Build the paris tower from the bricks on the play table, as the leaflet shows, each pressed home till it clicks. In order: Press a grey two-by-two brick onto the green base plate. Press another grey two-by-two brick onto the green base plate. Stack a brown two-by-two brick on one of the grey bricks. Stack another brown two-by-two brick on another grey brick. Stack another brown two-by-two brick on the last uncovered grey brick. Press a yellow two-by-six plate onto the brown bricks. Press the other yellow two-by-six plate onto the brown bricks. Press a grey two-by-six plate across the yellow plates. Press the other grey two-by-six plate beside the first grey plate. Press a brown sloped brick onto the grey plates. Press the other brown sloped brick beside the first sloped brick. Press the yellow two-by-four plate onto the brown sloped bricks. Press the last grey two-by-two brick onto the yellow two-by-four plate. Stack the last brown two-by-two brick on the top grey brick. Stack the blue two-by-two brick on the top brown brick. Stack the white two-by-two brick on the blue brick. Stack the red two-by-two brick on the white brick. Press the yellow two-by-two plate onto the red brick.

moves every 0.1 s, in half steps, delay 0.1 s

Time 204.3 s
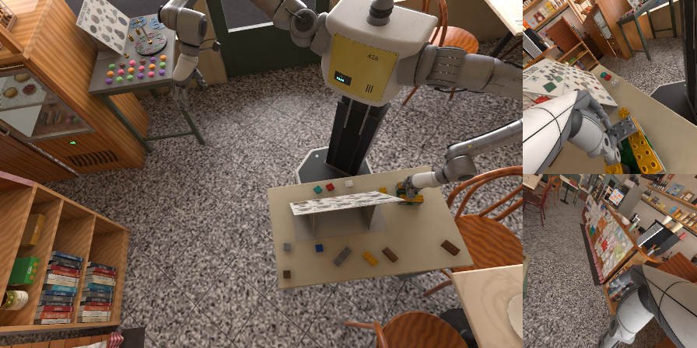C562 R419678424500600500442500418104t509490633i525612635m506613635r489613631e446627531 L635795376500600500600500498006t517464622i519434624m507451568r489453561e712677389

L502522499499502498500t500494498
L501520502t499495498i500505497
L501514502t499497499i500503498m500501501r500501501
L502508503t499497499m500501503r500501502
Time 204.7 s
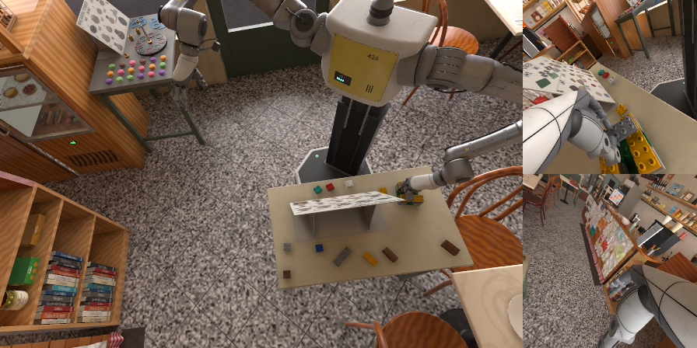C562 R419678424500600500442500418104t509490633i525612635m506613635r489613631e446627531 L635799376501600500600499498006t517465622i518434624m507451568r489454561e711681389

L501504502t499497499m500501504r500501503
Lt499497499r500501503
L498500501t499497499m500500502
L498500501t499497499m500500502
